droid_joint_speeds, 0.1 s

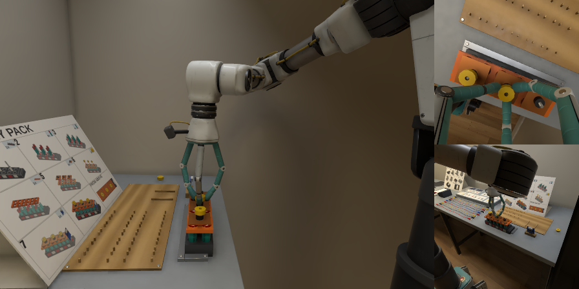R joints 49 65 -75 133 61 -85 164, 397 -255 94, 1 0 -100, -12 -99 0, 20, tips 0 -17 199, 14 8 199, -14 8 199. Torso joints 515. Base. Camera 404 304 351, -8 -98 -21, -100 7 5

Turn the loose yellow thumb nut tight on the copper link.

[0.03, 0.01, -0.03, 0.00, 0.00, 0.02, -0.43, 0.89, 0.000, -0.031, 0.010, 0.032, 0.030, 0.011, -0.040, 0.020, 0.010, 0.000, 0.000, 0.000, 0.00]
